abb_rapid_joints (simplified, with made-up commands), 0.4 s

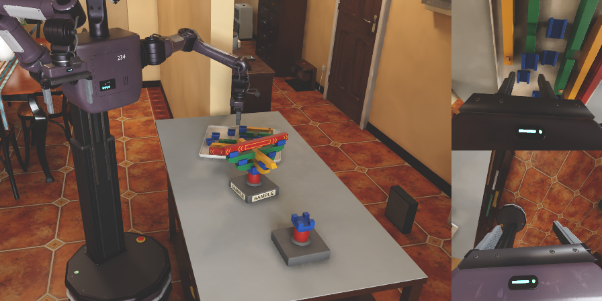R joints -7 146 26 103 -84 57 124, 410 -306 497, 0 0 -100, 0 -100 0, 110. L joints 95 118 -114 87 -70 -1 -80, 171 651 94, 0 0 -100, 65 -76 0, 48. Torso joints 815. Base. Camera 1574 -817 977, -63 62 -46, 69 72 2
T_ROB_R: MoveAbsJ [-6.6,146.4,25.9,103.3,-84.0,56.9,123.9], v10, fine, tool0;
T_ROB_R: g_MoveTo 110.0;
T_ROB_L: MoveAbsJ [95.0,117.7,-114.4,86.9,-70.0,-1.4,-80.2], v10, fine, tool0;
T_ROB_L: g_MoveTo 48.5;
Set_torso [815.0];
Set_base [0.0,0.0,0.0];

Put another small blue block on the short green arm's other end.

T_ROB_R: MoveAbsJ [-6.7,146.5,26.0,103.2,-83.9,56.9,124.0], v10, fine, tool0;
T_ROB_L: MoveAbsJ [96.3,122.0,-119.2,89.9,-66.2,-3.4,-81.5], v100, fine, tool0;
Set_base [0.1,0.0,0.0];
